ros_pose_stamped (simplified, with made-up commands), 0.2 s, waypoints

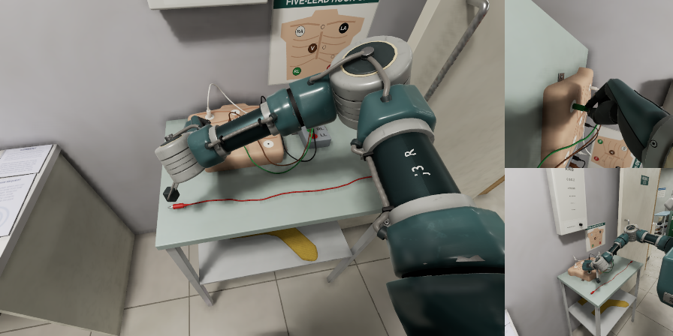R 604 4 85, 47 -64 -60, 81 59 0, 0, tips 7 50 121, 16 52 125, 6 45 62, -10 43 56, -22 42 51. Base. Head -10 50. Camera 127 -16 528, 63 -11 -77, -17 -99 0
pose: {position: {x: 0.6036, y: 0.0035, z: 0.0846}, orientation: {x: 0.406, y: 0.797, z: -0.201, w: 0.399}}
gripper: {position: 0.0000}
thumb: {thumb_x: 0.0071, thumb_y: 0.0501, thumb_z: 0.1210}
index: {index_x: 0.0165, index_y: 0.0521, index_z: 0.1255}
middle: {middle_x: 0.0061, middle_y: 0.0451, middle_z: 0.0624}
ring: {ring_x: -0.0102, ring_y: 0.0428, ring_z: 0.0558}
little: {little_x: -0.0220, little_y: 0.0421, little_z: 0.0510}
base: {forward: 0.0000, left: 0.0000, turn_left: 0.000}
head: {pan: -0.173, tilt: 0.872}

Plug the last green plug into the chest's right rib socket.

pose: {position: {x: 0.6041, y: 0.0039, z: 0.0863}, orientation: {x: 0.405, y: 0.801, z: -0.207, w: 0.389}}
gripper: {position: 0.0075}
thumb: {thumb_x: 0.0156, thumb_y: 0.0286, thumb_z: 0.1241}
index: {index_x: 0.0147, index_y: 0.0641, index_z: 0.1252}
middle: {middle_x: 0.0061, middle_y: 0.0435, middle_z: 0.0704}
ring: {ring_x: -0.0102, ring_y: 0.0413, ring_z: 0.0623}
little: {little_x: -0.0210, little_y: 0.0399, little_z: 0.0578}
base: {forward: -0.0002, left: -0.0006, turn_left: 0.000}
